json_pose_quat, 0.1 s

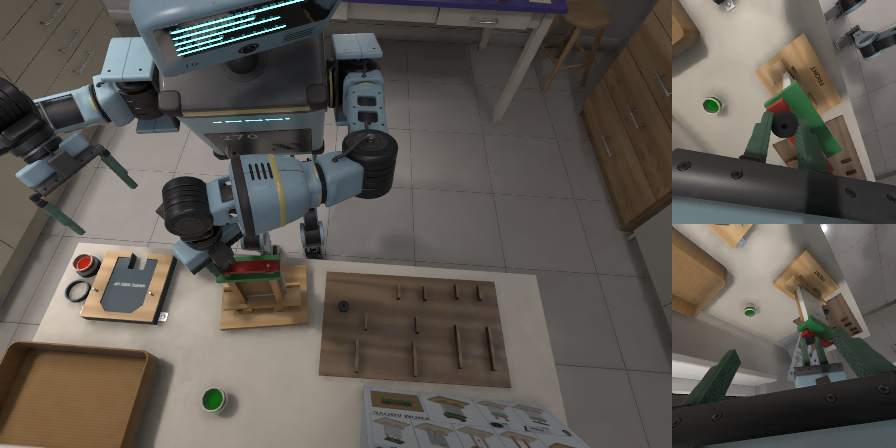R 397 -255 387, 34 44 -83, -80 60 -1, 110. L 481 -63 277, 1 1 -100, -65 76 0, 27. Base. Camera 814 127 973, -51 5 -86, 8 100 1
{"right": {"position": [0.397, -0.255, 0.387], "rotation": [0.262, -0.430, 0.855, 0.126], "gripper": 0.110}, "left": {"position": [0.481, -0.063, 0.277], "rotation": [0.005, -0.349, 0.937, 0.004], "gripper": 0.027}, "base": [0.000, 0.000, 0.000]}

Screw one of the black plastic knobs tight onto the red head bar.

{"left": {"position": [0.482, -0.063, 0.276], "rotation": [0.005, -0.103, 0.995, 0.005], "gripper": 0.020}}
